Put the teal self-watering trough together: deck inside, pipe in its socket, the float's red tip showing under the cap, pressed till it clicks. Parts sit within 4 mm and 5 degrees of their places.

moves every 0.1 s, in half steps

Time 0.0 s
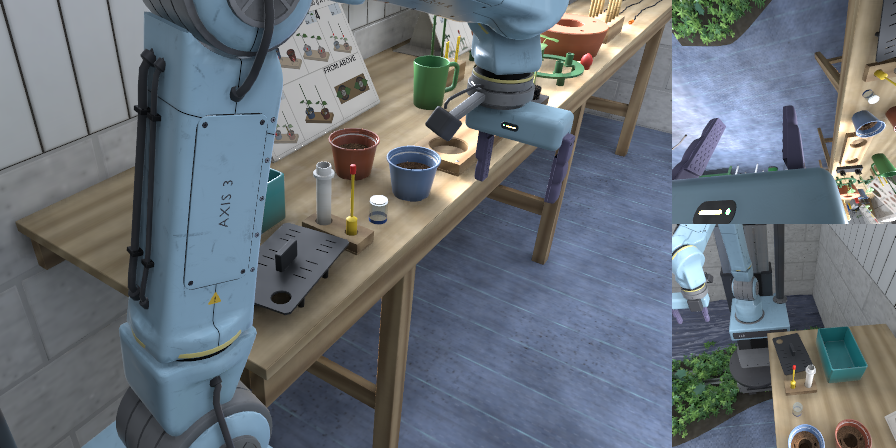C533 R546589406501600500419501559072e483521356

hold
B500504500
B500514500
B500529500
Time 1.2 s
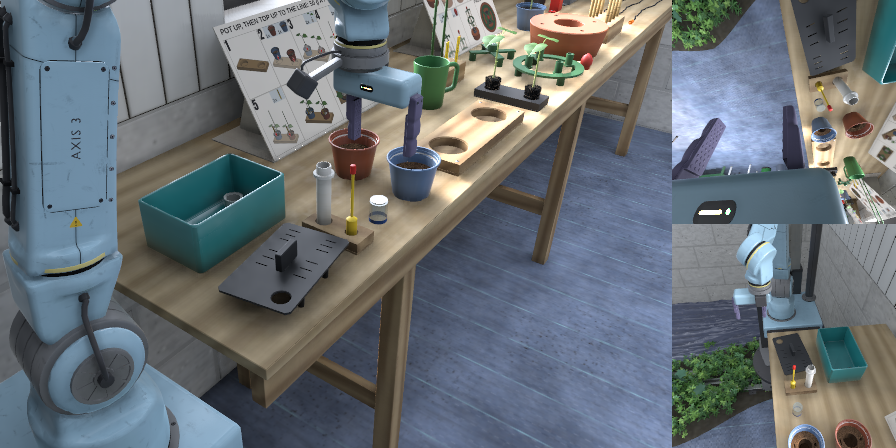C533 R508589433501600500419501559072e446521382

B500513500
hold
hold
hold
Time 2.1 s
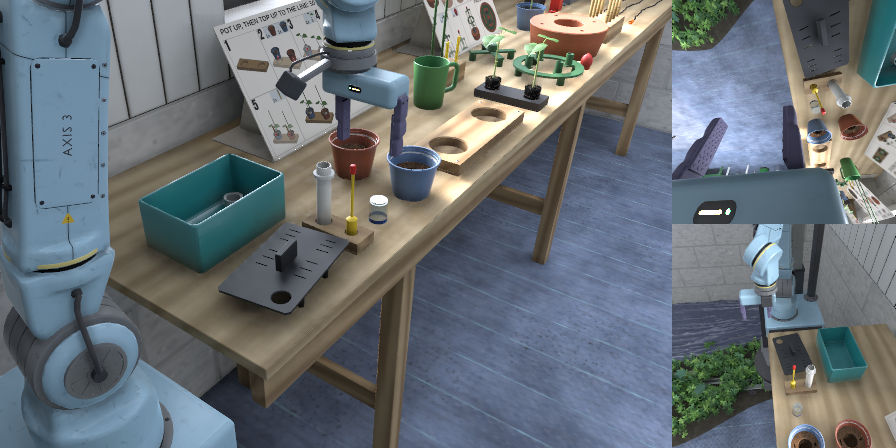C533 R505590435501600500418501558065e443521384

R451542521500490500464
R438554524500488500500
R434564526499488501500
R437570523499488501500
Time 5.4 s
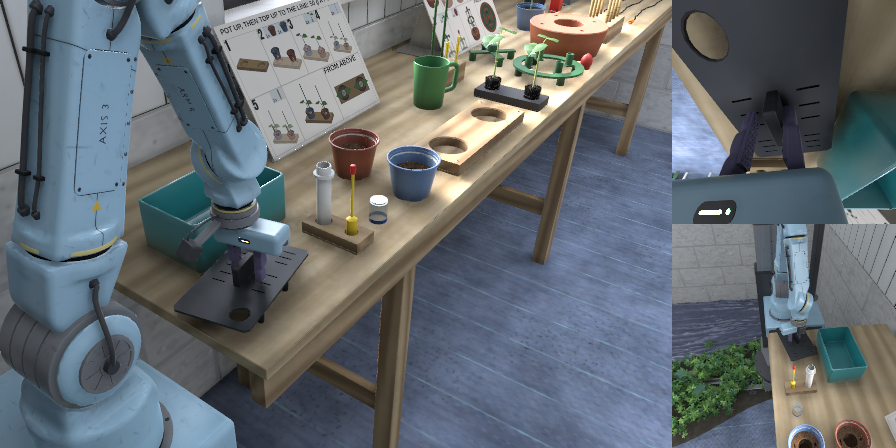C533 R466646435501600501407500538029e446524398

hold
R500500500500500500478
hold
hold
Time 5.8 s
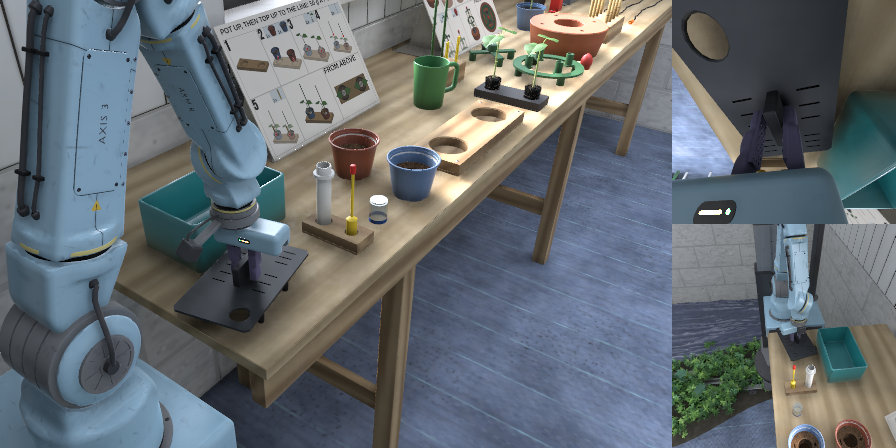C533 R466646434501600501407500538014e446524398

hold
hold
hold
R500498500
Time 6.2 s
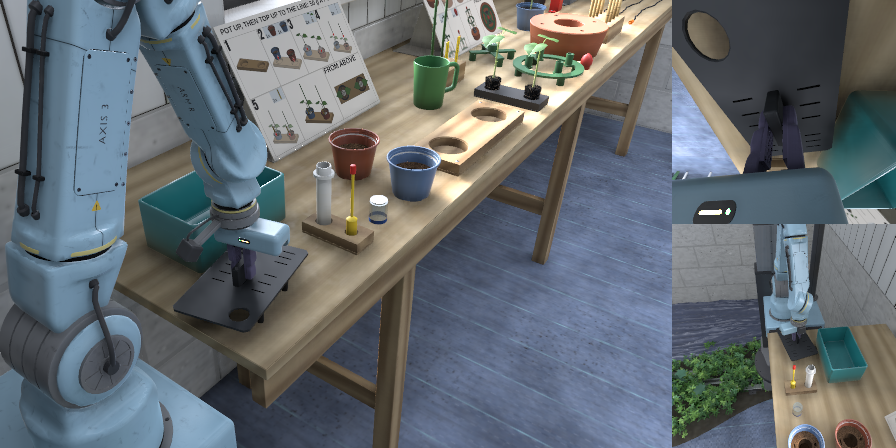C533 R466646434501600501407500538011e446524398

R501488499
R503474500
R504454499
R506432497
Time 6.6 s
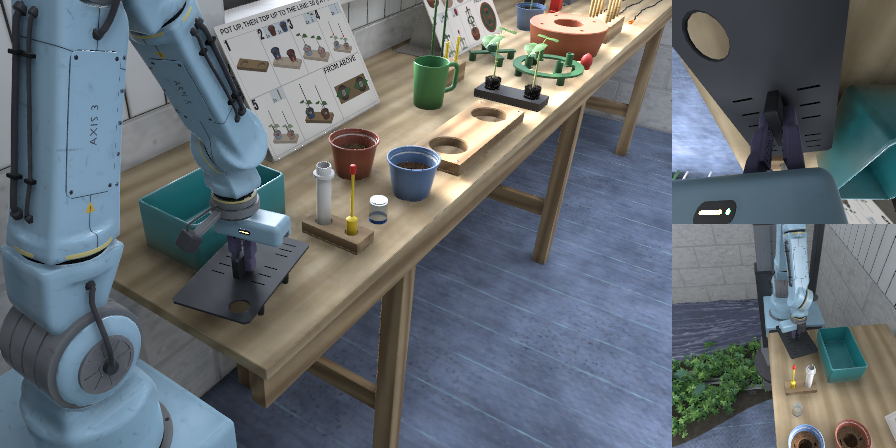C533 R467641434501600501407500538011e443523393

R507410496
R507402499500498500500
R504404507500482500500
R499416517500462500500
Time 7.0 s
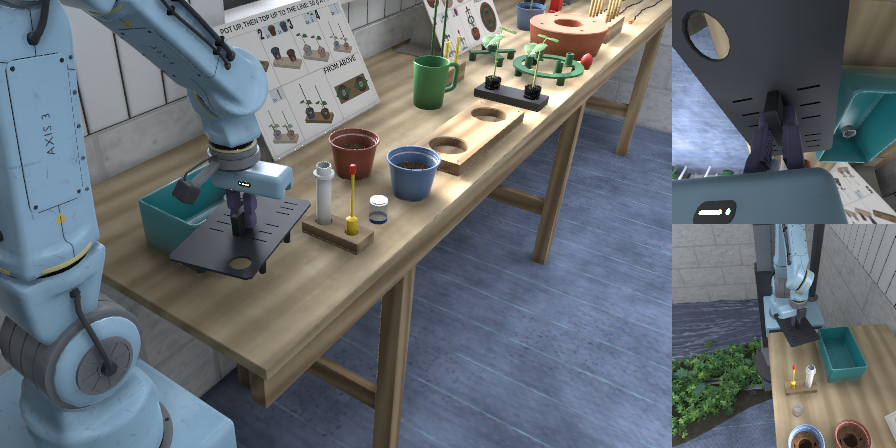C533 R468620434501600501406501533011e433520378

R495440527500448500500
R492464532499438501500
R489484535499434501500
R486492535500434500500
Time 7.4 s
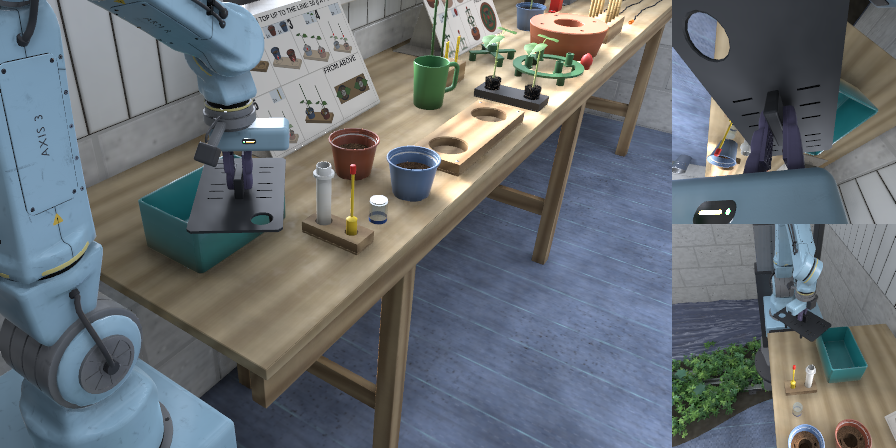C533 R466611441500600500401500489011e432520378

R486496535500434500500
R486498538500434500500
R484500536500434500500
R486498535501434501500
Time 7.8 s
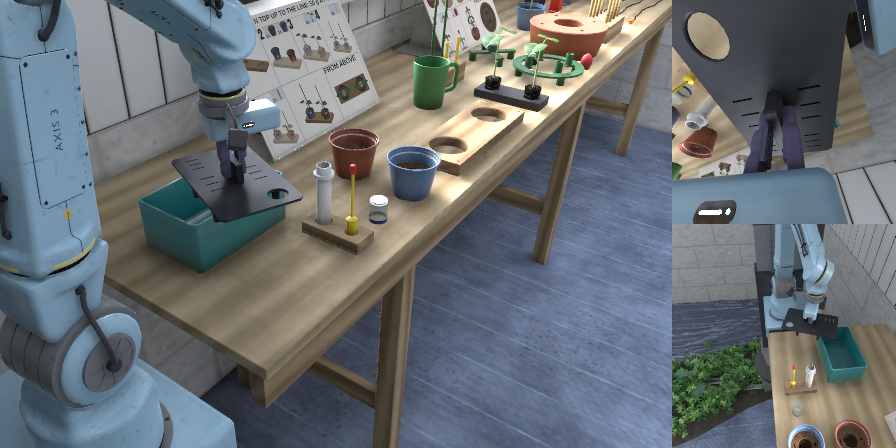C533 R463611449501600500418501442011e434520383

R486500535501434501500
R486500535500434500500
R484500533500436500500
R487500536501434501500
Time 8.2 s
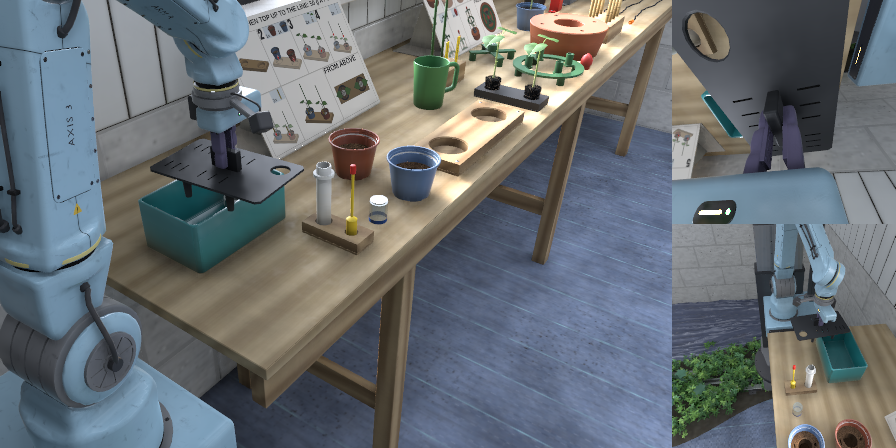C533 R460611456501600500456500410011e436521388

R487500536501434501500
R486500535500434500500
R486500535500434500500
R486500535501434501500
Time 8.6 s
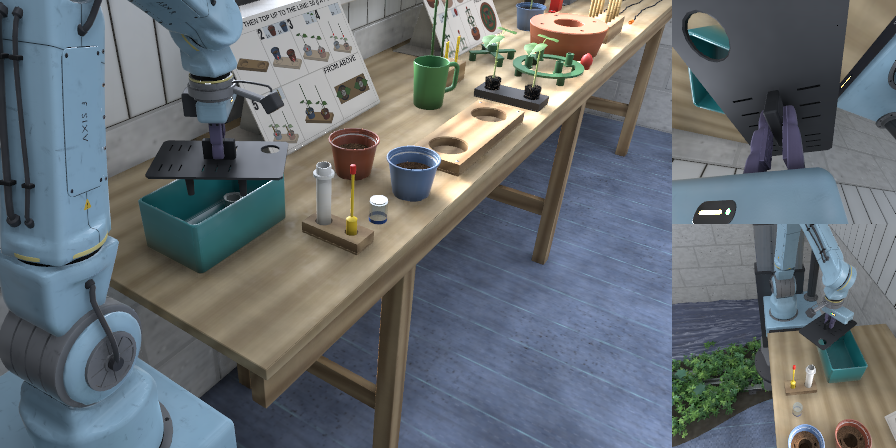C533 R456611464500600500506500400011e439522393

R486498535501434501500
R486500535500434500500
R486502535500436500500
R486508535500434500500
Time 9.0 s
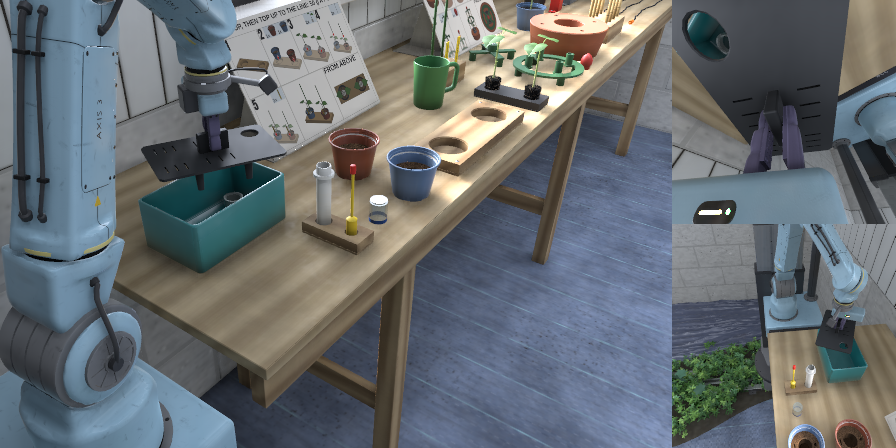C533 R453611472500600500553500415011e441524399

R489518532501440501500
R489530529501448501500
R492536518500466500500
R495534507500484500500
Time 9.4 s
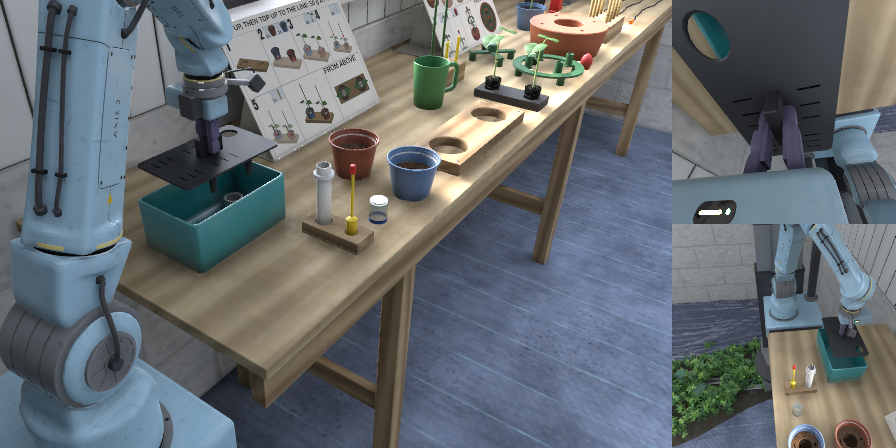C533 R451617478500600500580500440011e445527406

R499522501
hold
hold
R500500500
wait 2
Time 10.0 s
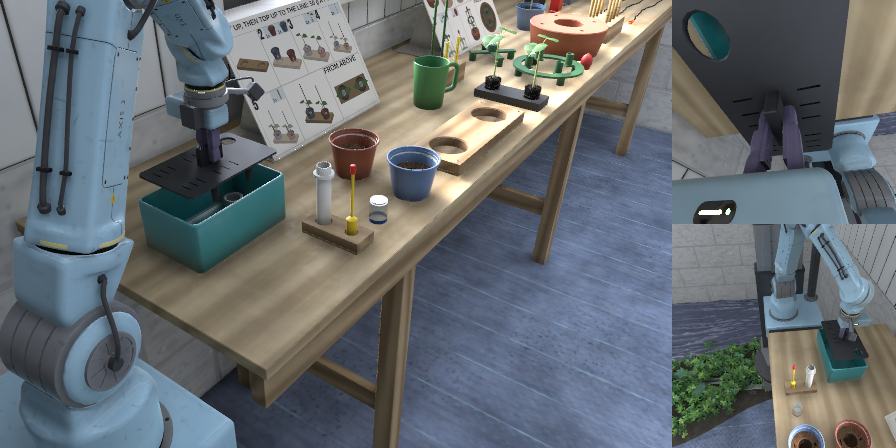C533 R451620478500600500581500442011e446527407

hold
R500508500
R500520500
R501534501
R501542501500502500500
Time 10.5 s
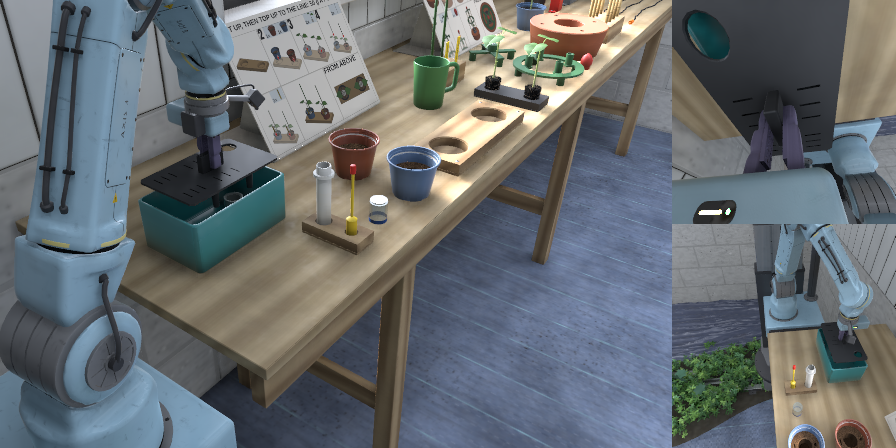C533 R451624478500600500581500442011e447528410

R500542500
R500540500
R500536500
R500538500
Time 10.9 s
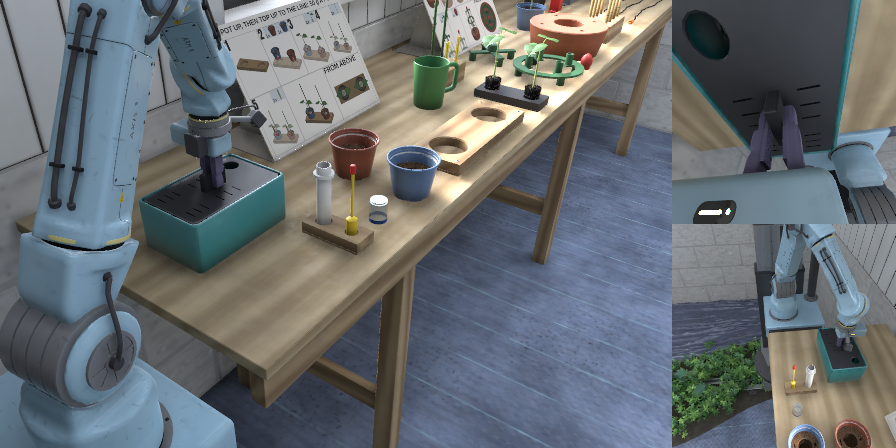C533 R451634478500600500581500441011e449531414

R500536500
R500536500
R500530500
R500524500
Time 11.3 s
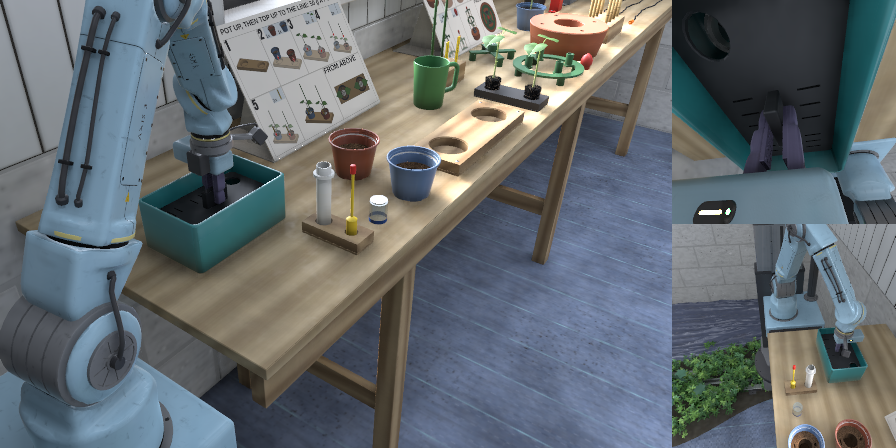C533 R451641478500600500581500441011e451533419

R500518500
R500514500
hold
hold
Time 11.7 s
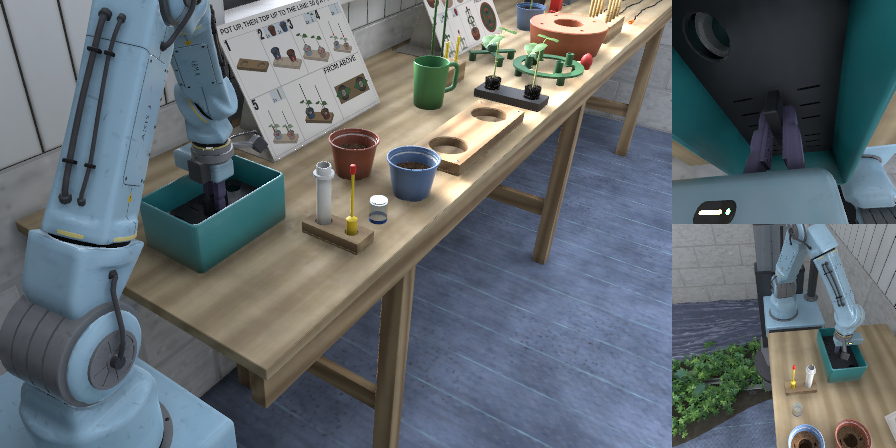C533 R451644478500600500581500441011e451535421

hold
R500500500500500500528
hold
hold
hold
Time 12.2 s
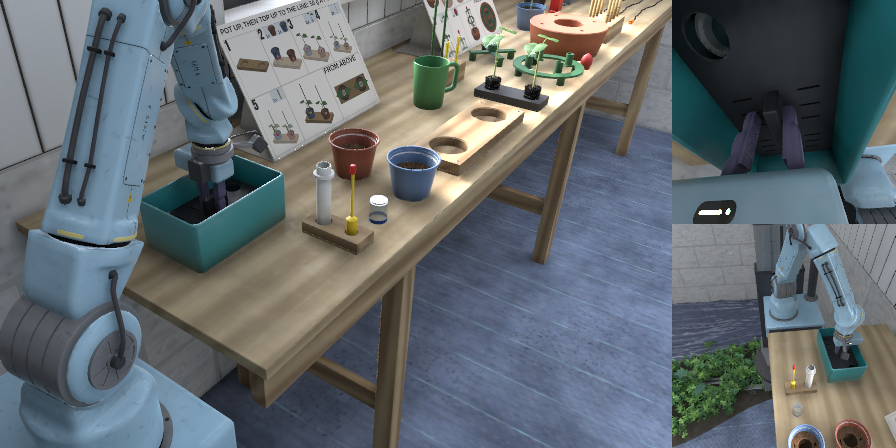C533 R451644478500600500581500441034e451535421

hold
hold
R501494499
R503484497
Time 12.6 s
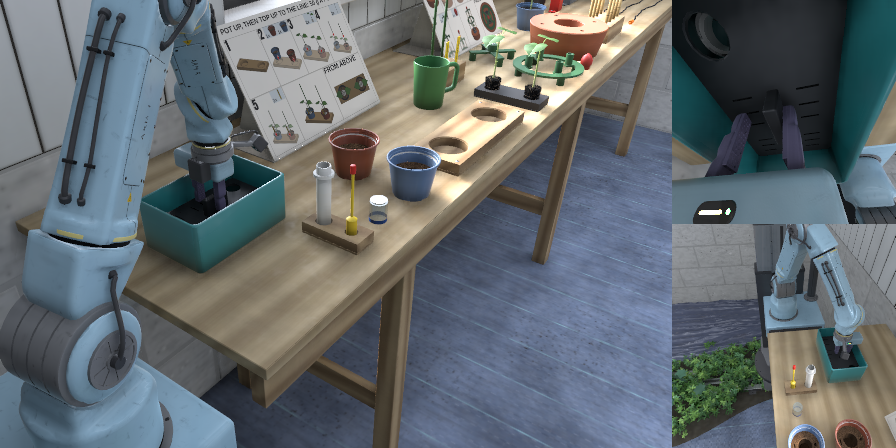C533 R451643478500600500581500441039e451534420

R509466498500502500500
R517442498500508500500
R536428497500520500500
R558426498500532500500
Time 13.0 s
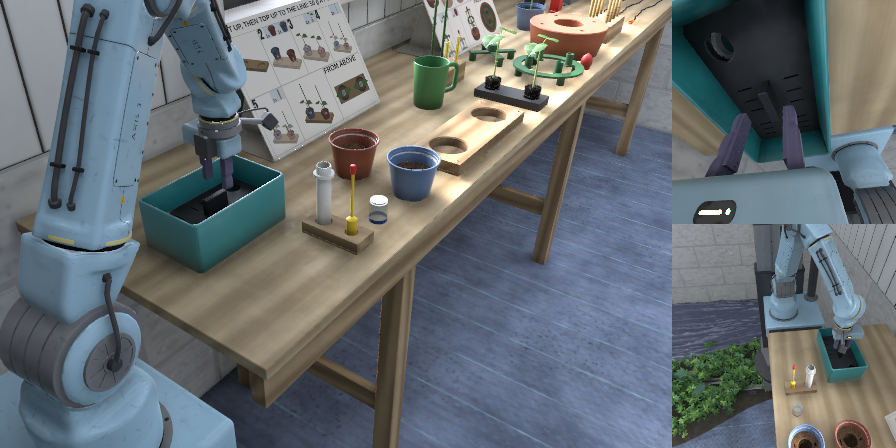C533 R457631477500600500574500433039e450531413

R579434498500544500500
R592446497500550500500
R598456497499554501500
R599462496499556501500
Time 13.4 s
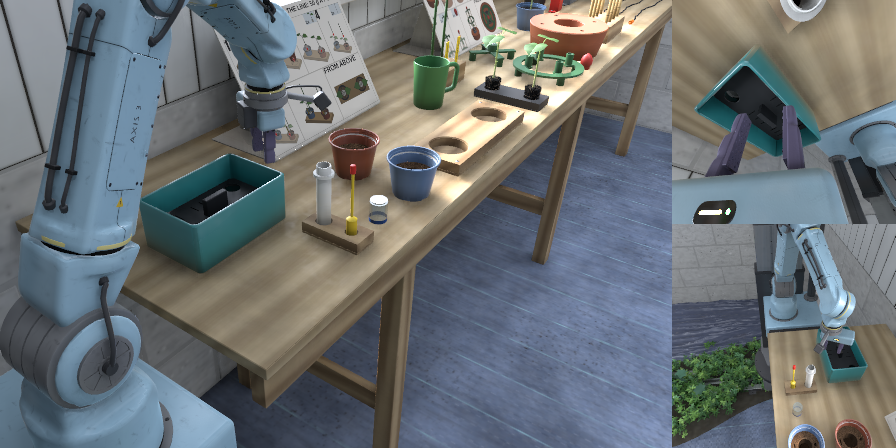C533 R477619477499600500544501410039e453529408

R596468496499554499500
R589478497499548499500
R575490499500540500500
R554504497500530500500
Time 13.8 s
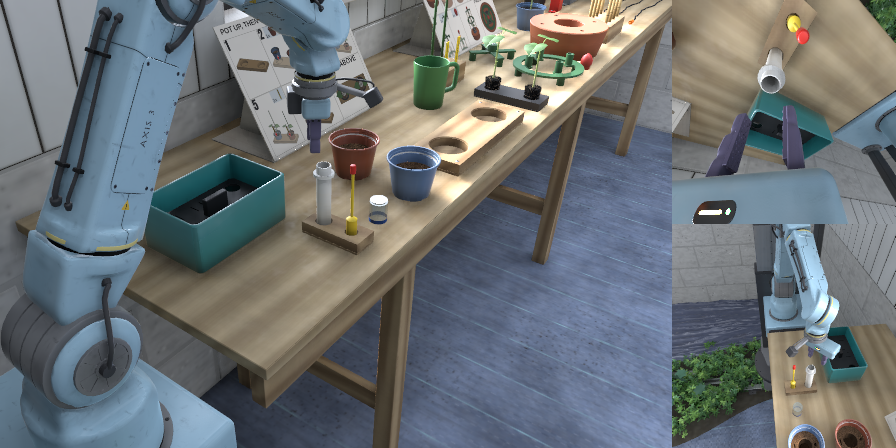C533 R495615476500600500511500401039e459531410

R528510498500516500500
R511508500
hold
hold
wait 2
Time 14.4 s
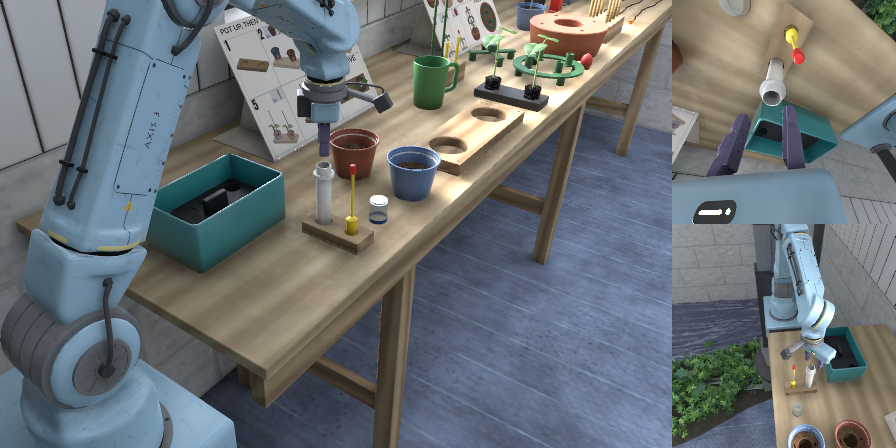C533 R497616476500600500507500400039e460532411

R500510500
R499520499500500497500
R500536497
R500544500
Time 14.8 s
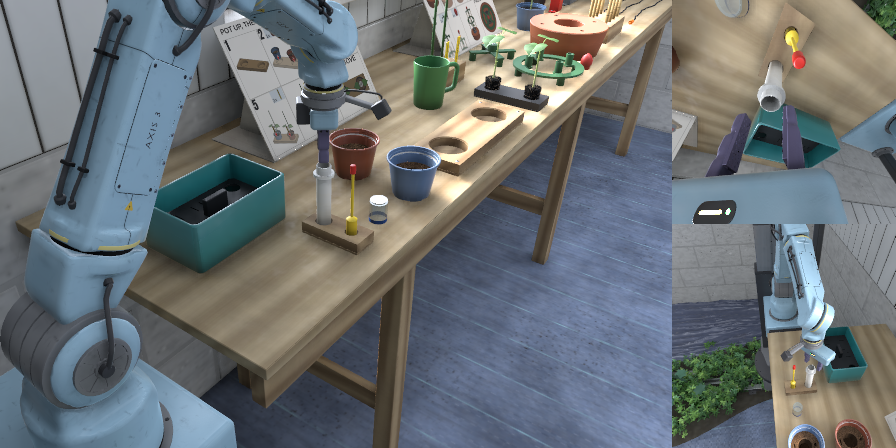C533 R497621476501600500507500400039e461533412

R501540501
R500526503
R500512503
hold
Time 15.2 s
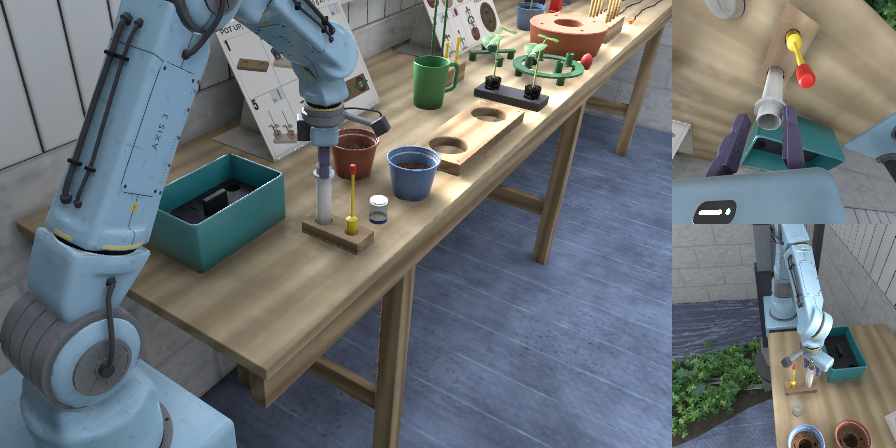C533 R497627476501600500507500400039e463535414

hold
hold
R500500500500500500478
hold
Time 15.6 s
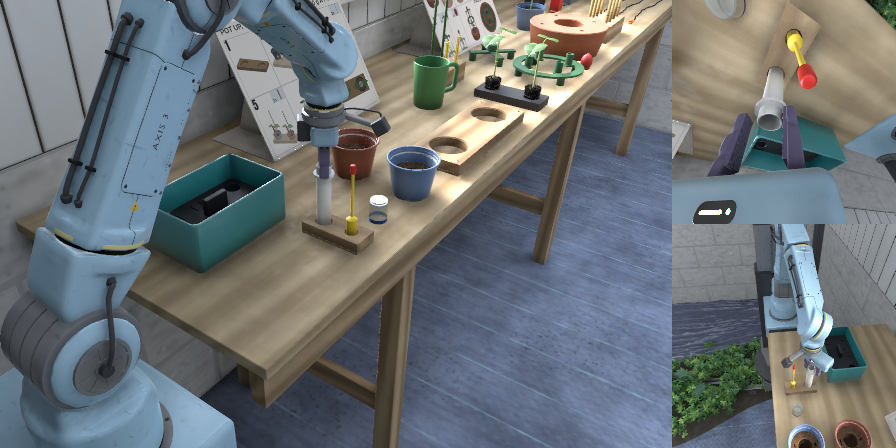C533 R497627476501600500507500400034e463535414

hold
hold
hold
hold
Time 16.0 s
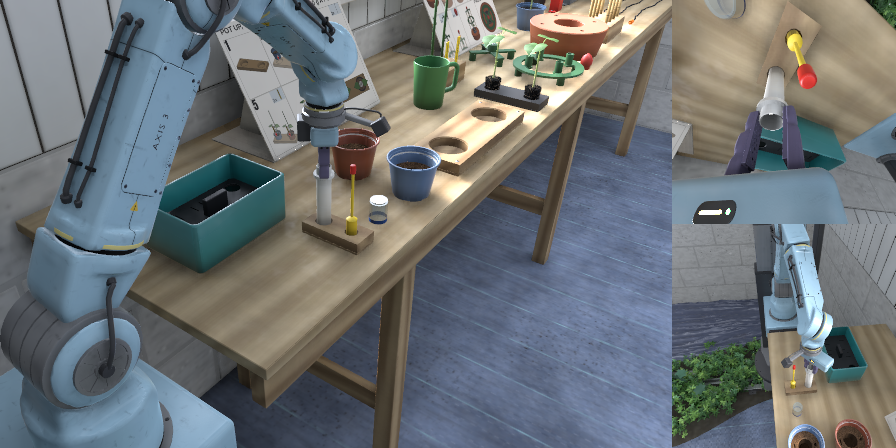C533 R497627476501600500507500400025e463535414

R500494500
R500484500500500500490
R500468500
R500452500
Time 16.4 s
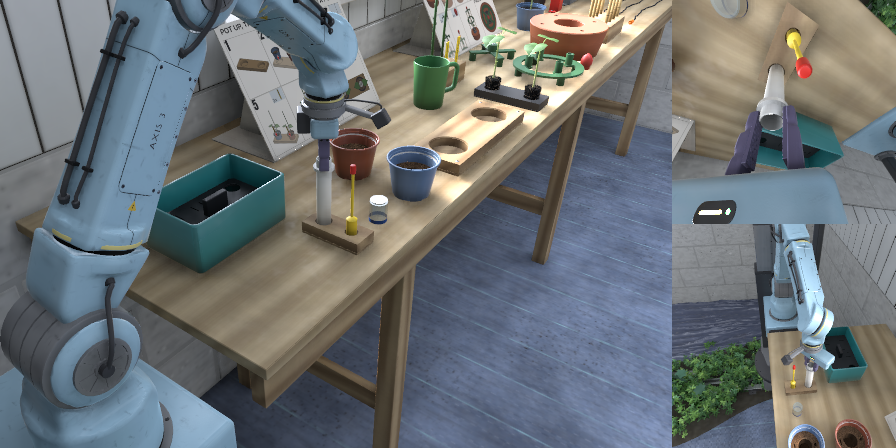C533 R497622476501600500507500400024e462534413

R494434503
R483418508
R463418515
R442430526
